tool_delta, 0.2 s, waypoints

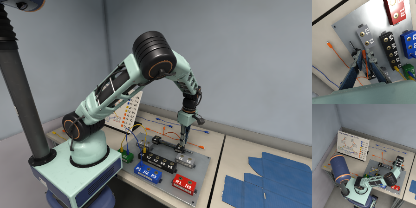R 159 489 656, -3 100 4, -66 1 -75, 13. Base. Camera 617, 1 39 92, 100 -2 0

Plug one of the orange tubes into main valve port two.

R432588504500455504493 B500500500
